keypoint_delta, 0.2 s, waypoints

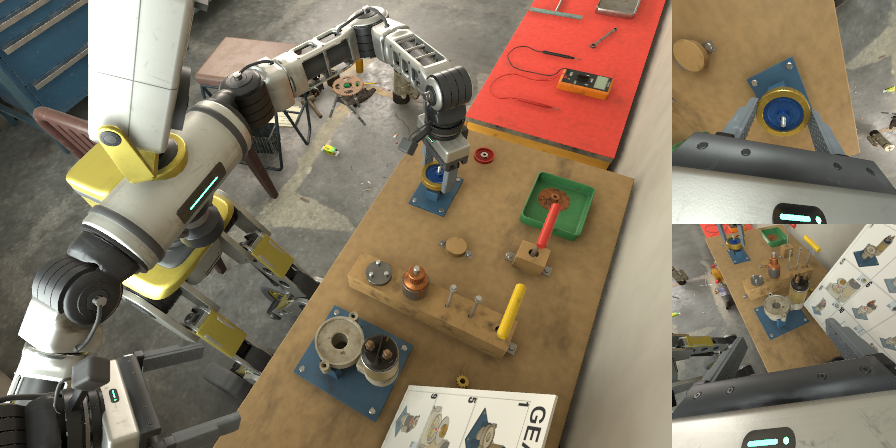R -213 515 127, 72 58 38, 60 -25 -76, 110. L 134 668 569, 0 100 0, -36 0 93, 69. Base. Camera 731, -9 82 56, 99 11 0

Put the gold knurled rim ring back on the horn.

R500500500 L500501499525500496477500505 B500500500
